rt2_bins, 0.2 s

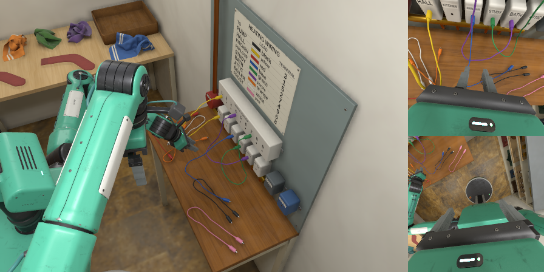R 348 5 1533, 0 0 -100, 0 -100 0, 110. L 516 477 992, 61 11 -78, 16 -99 -1, 31. Base. Camera 417 -467 2110, 10 66 -74, 99 -16 -1

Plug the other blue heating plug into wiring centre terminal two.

0 128 128 128 128 128 128 0 115 97 121 127 130 102 184 128 128 128
